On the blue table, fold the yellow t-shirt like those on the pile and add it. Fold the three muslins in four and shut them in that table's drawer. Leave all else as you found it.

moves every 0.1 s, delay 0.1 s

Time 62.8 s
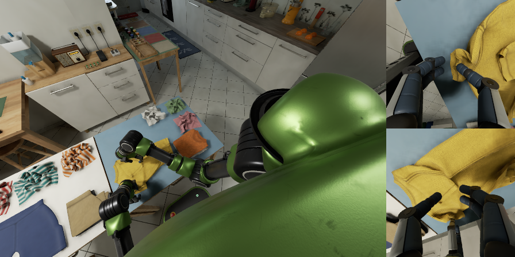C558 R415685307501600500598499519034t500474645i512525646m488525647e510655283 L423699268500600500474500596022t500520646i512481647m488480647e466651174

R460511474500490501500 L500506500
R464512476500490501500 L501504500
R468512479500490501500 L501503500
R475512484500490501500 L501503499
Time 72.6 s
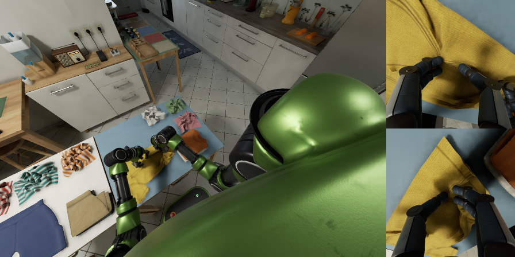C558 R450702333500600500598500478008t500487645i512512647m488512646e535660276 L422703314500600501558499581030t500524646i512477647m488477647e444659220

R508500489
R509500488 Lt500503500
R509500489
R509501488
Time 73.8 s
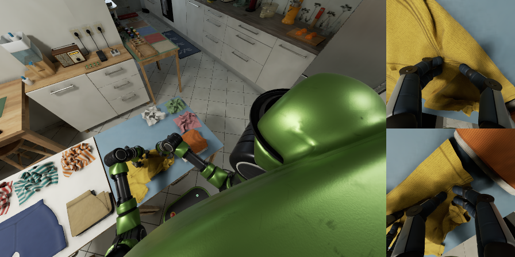C558 R459702322499600500597501478010t500485646i512512646m488512646e546659268 L422703314500600501558499581031t500525646i512477647m488477647e444659220

R512502488t500504499 Lt500499500
R512502488t500504499
R513501488
R513501489500501499500t500502499
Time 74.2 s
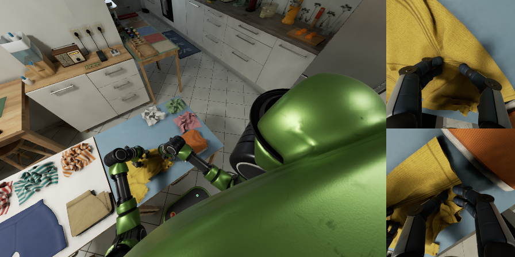C558 R463703318499600500598501478007t500488646i512512646m488512646e550659265 L422703314500600501558499581030t500524646i512477646m488477647e444659220

R513500489
R513501489500501500500
R513501488500501500500
R513501488 Lm500500499
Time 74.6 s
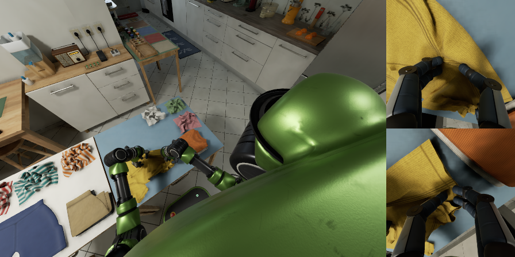C558 R467703315500600500597501477009t500485646i512512646m488512646e554658262 L422703314500600501558499581030t500524646i512477646m488477647e444659220

R513501489
R512501489t500505498
R512502490500501499500t500506498
R510502490t500507497 Lm500500501
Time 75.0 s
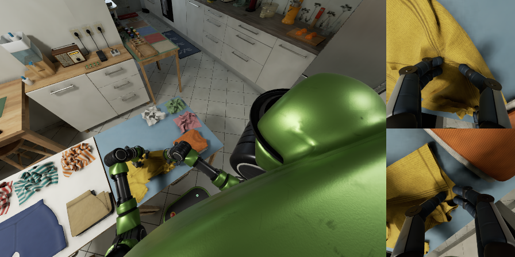C558 R470703311499600501597501476012t500483647i512512646m488512646e559657260 L423703314500600501559499581030t500524646i512478646m488477646e444659220

R510502491499501499500t500509497 Li500498501
R508500492499501499500t500507497i500502500m500503500
R507496492t500508497 Li500497501
R506491492t500506497i500504500m500504500 Li500496501
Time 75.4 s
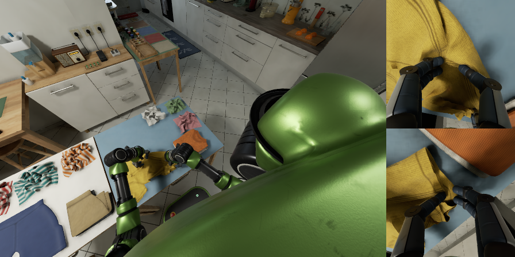C558 R472703309499600500597501475014t500482646i512513647m488513646e562656258 L423703314501600501559499581029t500524645i512479646m488478647e444659220

R504484493t500504498 Lm500499500
R501480494t500494501i500504500m500504500 Li500496501
R500481495t500493502 Li500495502
R500485496
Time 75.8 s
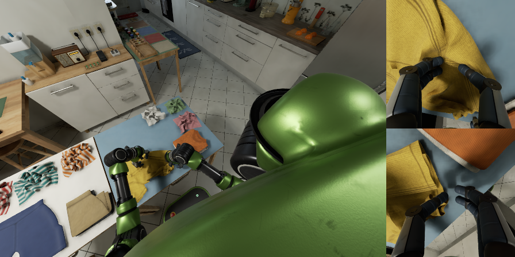C558 R474698307500600500597500475014t500485644i512517647m488517646e564655258 L422703314500600501558499581029t500524645i512478646m488477647e444659220

R500491498t500497501
Li500495501
R500498499
hold
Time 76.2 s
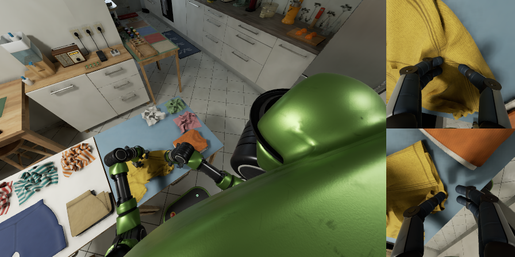C558 R474695306500600500597500475020t500481646i512518647m488518646e564655258 L422703314500600501558499581029t500523645i512478647m488477647e444659220

Li500495501
Lt500501501
hold
R498500502 Lt500502501
R494500507500501500500 Lt500502500i500495501
R490500513
R485500520500502500500
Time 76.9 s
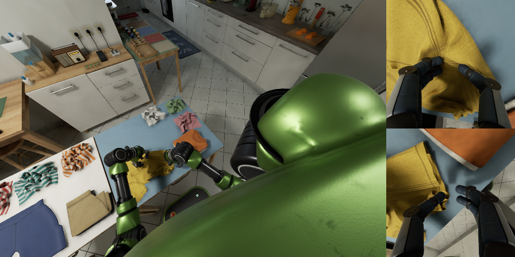C558 R473695307500600500597500474020t500481646i512518647m488518646e563655259 L422703314500600501558499581030t500524645i512477646m488477647e444659220

R482500524m500499500
R480500527500502500500 Li500495502
R480500528501502500500 Lt500502501
R481500526501502500500
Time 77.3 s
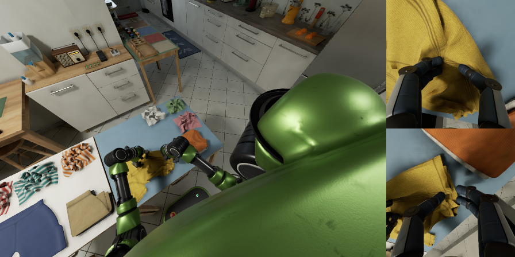C558 R467695315500600500596500472019t500481646i512518647m488518646e555658262 L422703314500600501558499581030t500524645i512477646m488477647e444659220

R483500522
R487500517500502500500
R491502511
R496506506
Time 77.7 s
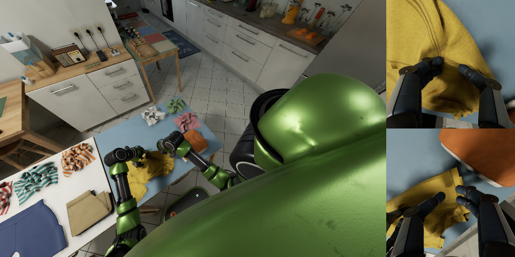C558 R462695322500600500596500470019t500481646i512518647m488517646e547659267 L422703314500600501558499581030t500524645i512477647m488477647e444659220

R498510502
R500515500
R500518499
R500518499
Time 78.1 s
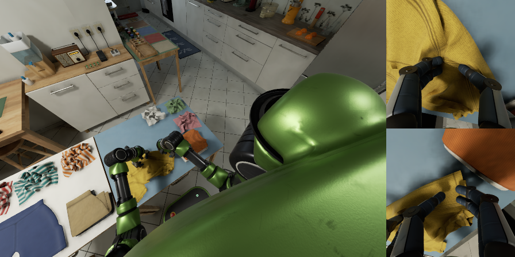C558 R461699324500600500595500470019t500481646i512518647m488517646e546659268 L422703314500600501558499581030t500524645i512477647m488477647e444659220

R500514501500499501500 Lt500503501
R500508503500496501500
R499504507500494500500 Li500495501
R499503510501492500500
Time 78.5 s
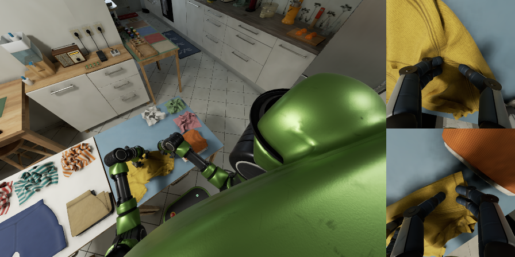C558 R461703324499600500596500472018t500482645i512517646m488517646e546659267 L422703314500600501558499581030t500524646i512477647m488477647e444659220

R498503513501491500500
R498503515500490500500m500501501
R498503515500490500500 Lt500502500
R497503515500491500500t500498500
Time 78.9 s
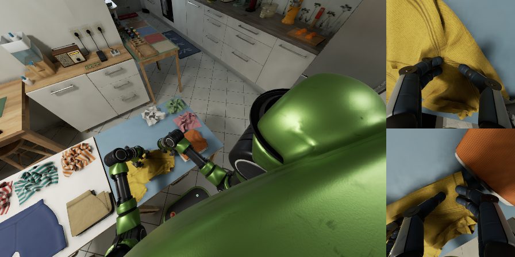C558 R460703328499600500598501480018t500482645i512517646m488517646e543660269 L422703314500600501558499581030t500524646i512477647m488477647e444659220

R496503514500491499500i500501501
R495503514500491499500m500502501
R495503513500491500500t500498501
R495503513500490500500
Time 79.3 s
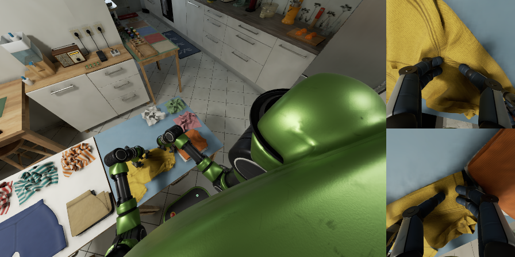C558 R458703333500600500600500492019t500481645i512517646m488517646e539660273 L422703314500600501558499581030t500524645i512477646m488477647e444659220

R495503512500490500500
R494503513501490500500
R494503512501491500500m500502501
R494503512500491500500
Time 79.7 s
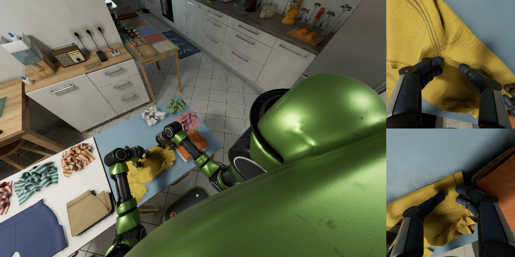C558 R457703337500600500600500503019t500481645i512518646m488517646e535660277 L422703314500600501558499581030t500524645i512477646m488477647e444659220

R494503512500491500500
R493503512500491500500 Lt500501501
R492503511500491500500
R491503511500491500500 Li500494502
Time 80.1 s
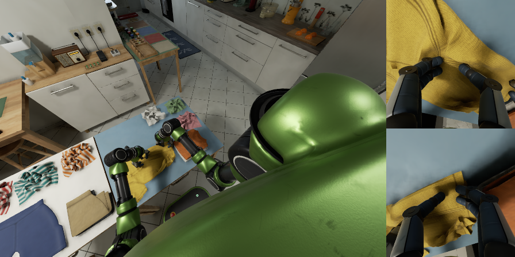C558 R454703341500600500599500513019t500481645i512518647m488517646e531659281 L422703314500600501558499581030t500524645i512477646m488477647e444659220

R490503511500490500500
R491503511500490500500t500499501i500501501m500503501
R491503510500490500500 Lt500502501
R493503508500491500500 Li500495501
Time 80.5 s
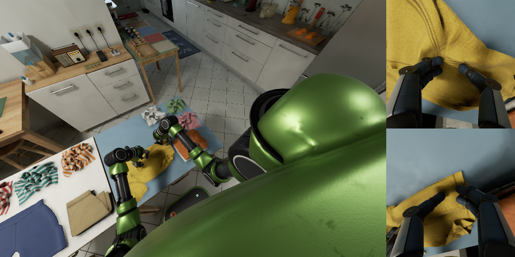C558 R451703344500600500597500523019t500481646i512518647m488518646e527658285 L422703314500600501558499581030t500524646i512477647m488477647e444659220

R495501506501493500500
R498497502500497500500
R500491500500501500500m500502501
R502484498500503500500
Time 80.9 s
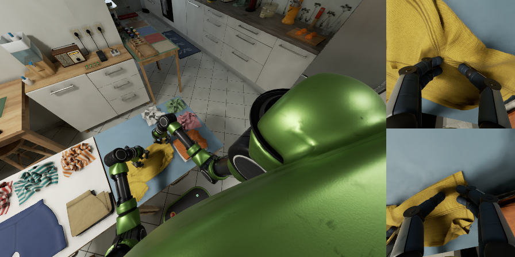C558 R450702346500600500595500530020t500481646i512518647m488519647e525658288 L422703314500600501558499581030t500524646i512477647m488477647e444659220

R503479497500504500500t500499500m500500501
R503477497500504500500t500500499i500499499m500498499
R503478497500505500500t500501499 Li500496501
R502481498500505500500
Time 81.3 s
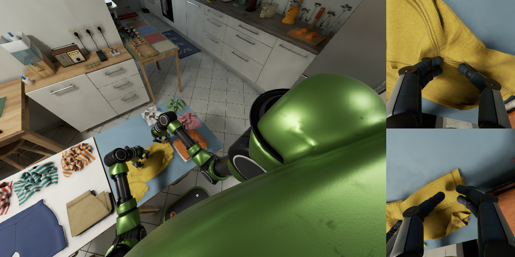C558 R451697345500600500597500526022t500480646i512518647m488519648e525658287 L422703314500600501558499581030t500524646i512476647m488477647e444659219

R502486498500504500500
R501491499 Lt500503500
hold
R500498499
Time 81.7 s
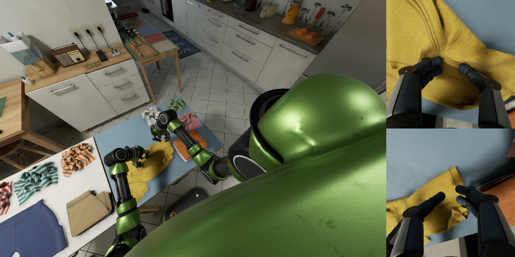C558 R451691345500600500598500522020t500481645i512518647m488517646e525658287 L422703314500600501558499581030t500524646i512477647m488477647e444659220

Li500496501
hold
Li500498501
R502500496500504500500t500503499i500497499m500498499 L500499499499501500500t500497499i500502499m500503499
R504500491500508500500t500502500i500498500m500498500 L500495499499502500500t500493498i500505499m500506499
R507500486500511500500t500504499i500497499m500497499 L500489500499503500500t500488497i500509498m500509498
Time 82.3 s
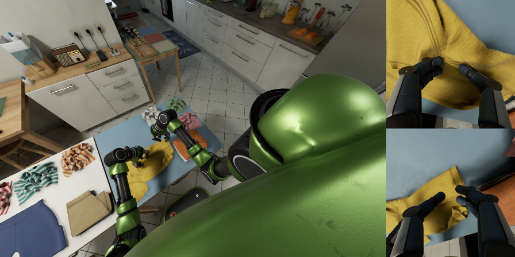C558 R451691344500600500598500521019t500482645i512517646m488517646e526658287 L422703314500600501558499581030t500524645i512477646m488478646e444659220

R510499481500512500500t500501501i500499501m500499501 L500483500500503500500t500486495i500511497m500511497
R512499477501513500500t500503500i500498500m500498500 L499480500500503500500t500490497
R513499475500513500500t500508497i500494498m500494498 L499480500500503500500t500508503i500495502m500495502
R513500474500513500500t500501500i500499500m500499500 L499483501500503500500t500511505
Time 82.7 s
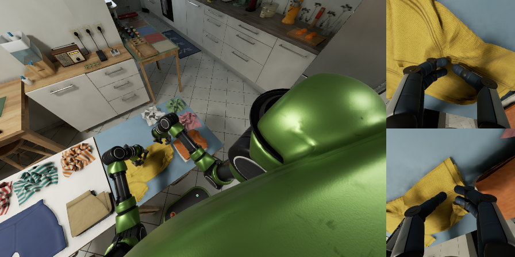C558 R454691339500600500600500508014t500484645i512515647m488515646e531659281 L423699314500600500561500579005t500510641i512488644m488488644e444659221

R513500473500513500500t500505498i500496499m500496499 L499487502500503500500i500493503
R513500473500513500500t500498501i500502501m500502501 L501491505500504499500
R513499474500513500500t500504499i500497499m500497499 L504495508499504499500
R512499477500513500500t500498501i500501500m500501500 L509498514498505499500
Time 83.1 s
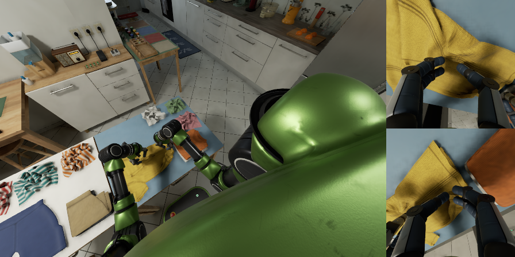C558 R458691331500600500600500492005t500489644i512511646m488512646e538660274 L422694315500600500564500577023t500521646i512481647m488481647e443659223

R510500479500513500500t500505499i500495499m500496499 L514499519498505499500t500499500
R508500484500513500500t500498501i500502501m500502501 L519499526498506498500
R506500488500513500500t500506498i500495499m500495499 L524499530498506498500i500501500
R503501492t500498501i500500501m500501501 L527499533498506498500
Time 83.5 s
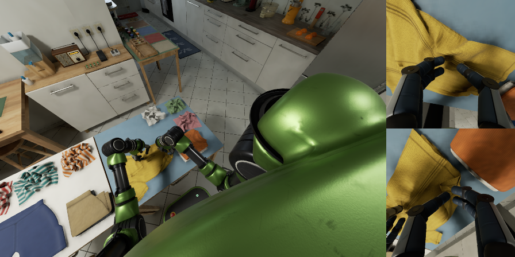C558 R461691324500600500597500478002t500491644i512510645m488510645e544660269 L426693320502600498568501573023t500520646i512480647m488481647e441657230

R502502494500505500500t500502500i500498500m500498500 L529499535499506498500m500501500
R501504496t500508496i500493497m500493497 L530499535499506498500
R500505498t500499500i500500501m500500501 L530499534499505498500
R500507498t500495502i500503501 L528499532498505498500
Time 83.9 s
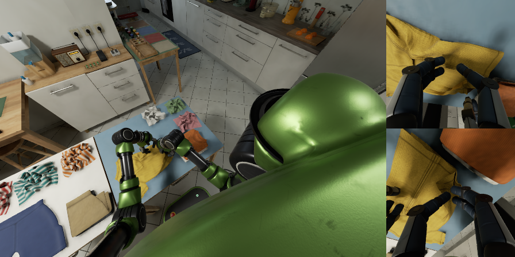C558 R462692322500600500595500470000t500493643i512507645m488508645e547659267 L435693332504600495573501568022t500520646i512481647m488481647e441654240

R500508498i500504502 L526499528498505498500t500499500i500501500
R500509498t500497502 L522499523498506499500
R500509499 L518499517499506499500
R500509498 L513501511
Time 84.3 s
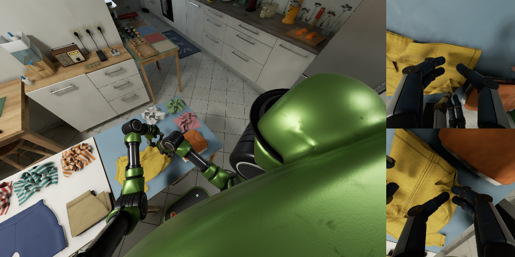C558 R462694321500600500595500470003t500489645i512510646m488509646e547659267 L444693341505600492577501563021t500519646i512482647m488482647e441650250

R500510498 L509504507500502499500
R500511498 L507509504
R500511498 L505512503
R500511498 L504516502
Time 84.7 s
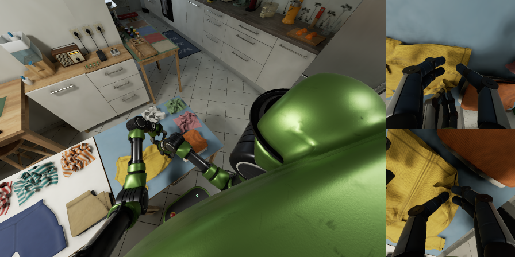C558 R462698321500600500595500470004t500489645i512510646m488509646e548659266 L447695345506599491580501561020t500519646i512482647m488482647e442648254

R500510498 L504517501
R500509499 L504516501
R500507499 L503513500
L502508500
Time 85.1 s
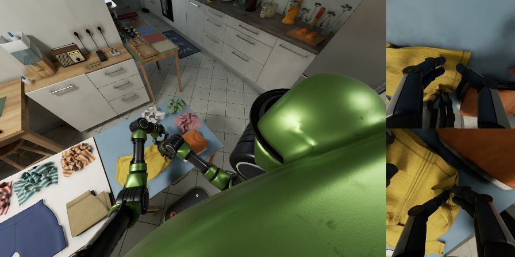C558 R462701321500600500595500470004t500489645i512510646m488509646e548659266 L449700346506599491580501561020t500519646i512482647m488482647e442648254

hold
hold
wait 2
R500501499 L500500499501500501500
R500502499t500499500 L500501499503500501500
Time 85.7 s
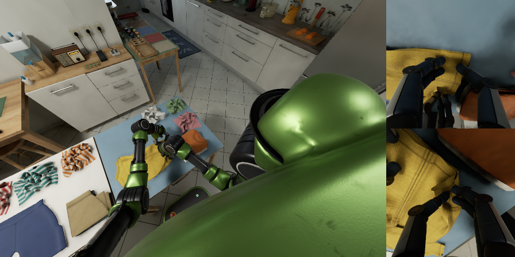C558 R462702321500600500595500470003t500489645i512510646m488509646e549659266 L449702346506599491580501561020t500519646i512482647m488482647e443648254

L500502499504500502500
R501503499 L500502499504500502500
R502503497t500499501 L500502499503500502500
R503502496 L499502500502500502500t500501500
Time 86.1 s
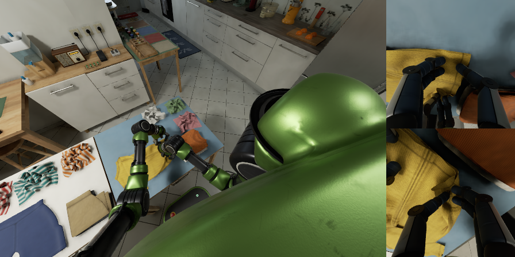C558 R462703321500600500595500470003t500489645i512510646m488509646e549659266 L449703346504600495580500561020t500519645i512482647m488482647e443649253

R505502494500499500500m500501500 L499502502502500502500
R507502493t500499501 L498501503i500499500
R508503492t500499501 L498501503502500501500
R509503491500499499500 L497501503502500501500
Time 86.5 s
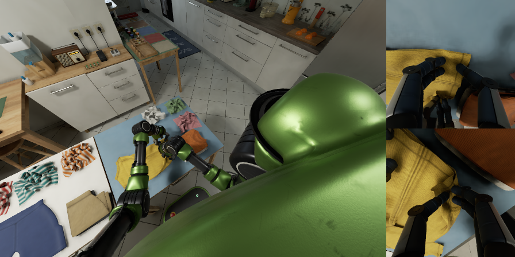C558 R463703320499600501595501470004t500489645i512510646m488510646e550659265 L449703347502600497579500561020t500519645i512482646m488482646e443650252

R510503489 L497502503502500501500m500501500
R511503488499499499500 L497501504502500501500
R512503488499499499500t500501500m500501501 L496501504502500501500
R512503488 L496501505
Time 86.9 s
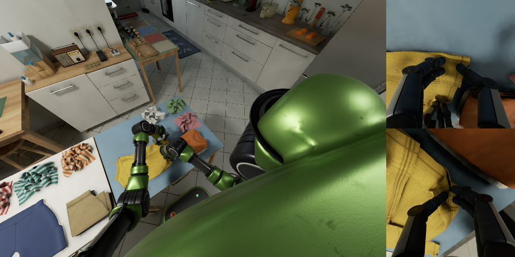C558 R465702318499600501596501471006t500487646i512510646m488510646e553658263 L448703348501600499579500561020t500519645i512482646m488483646e443649252

R512503488499499499500t500503499 L496501505m500499501
R512504488t500504499 L496501505
R512503488500498499500t500504499 L496501505i500499501
R511503489 L495501506m500498501
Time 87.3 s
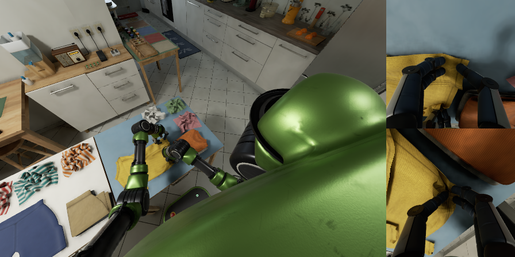C558 R469703314499600500596501472006t500487646i512510646m488510647e557657260 L447703350501600500579500561020t500519645i512482646m488483646e443649254

R510502490 L495501506i500501500
R509502490t500502499 L495501506i500501500m500497501
R509501491499499499500m500502500 L496501505
R508501491 L496501504m500497501
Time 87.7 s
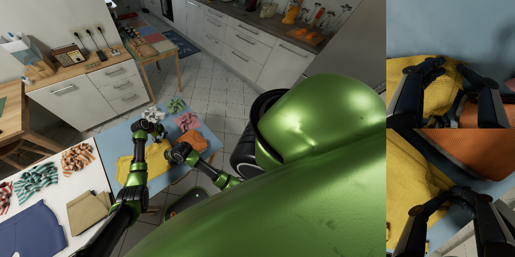C558 R472703311499600501596501473003t500490645i512510646m488509647e560656258 L445703352501600500579500561020t500519645i512482647m488483646e442648256

R507501493 L497501503
R505501494500499500500t500499500 L497501503
Rm500500501 Lm500497502
R502501497m500499500
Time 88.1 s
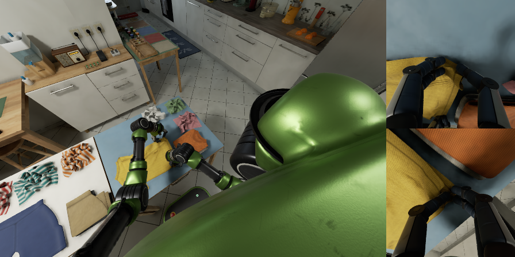C558 R474703309500600500597500474003t500490645i512510646m488511647e563655257 L445703353501600500579500561020t500519645i512482647m488483646e442647257

hold
Lm500497501
Rt500500501
hold
R500500499t500498501i500502500m500501500 L499500499
R500495499 L498495499
R500489499t500496501i500503500m500502500 L498490499m500497501
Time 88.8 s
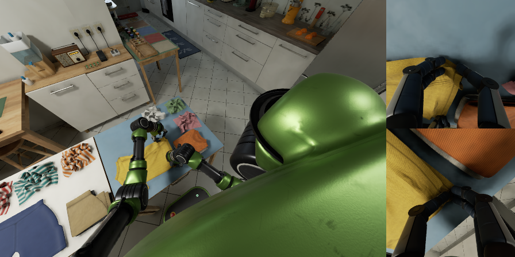C558 R474703309500600500597500474004t500489645i512510646m488510647e563655257 L444703354501600500579500561020t500519645i512482647m488482647e442646257

R499482500t500496500m500502500 L498483498
R499478501i500503500m500503500 L498479498m500500499
R499478501 L498477497m500502499
R499480502m500502500 L497478497
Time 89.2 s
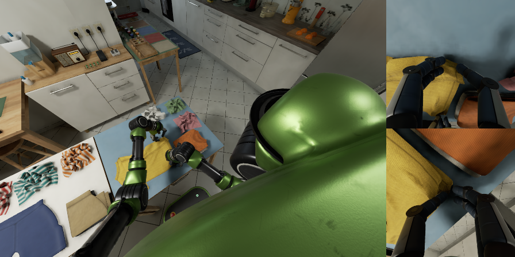C558 R474698309500600500597500474010t500485646i512513646m488512647e563655257 L444698353500600500579499561022t500519645i512482647m488480647e442647257

R497483503500498500500 L495481495500498500500
R495486506500497500500i500501500m500501500 L490484493500497500500
R492488510500496500500 L484486488500496500500
R489489515500496500500t500499500i500501500m500501500 L477486484500495500500
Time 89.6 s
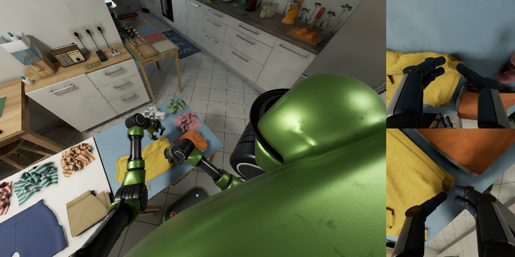C558 R473693310500600500597500476013t500485646i512514646m488514647e560656258 L442692352500600500578499562021t500519645i512482647m488481647e441647256

R486489519500496500500 L470486480500495500500
R483490522500496500500t500499500i500501500m500501500 L464487476500495500500
R481491525500496500500 L459487473500495500500
R479491528500496500500t500499500i500501500m500501500 L456488470499495500500
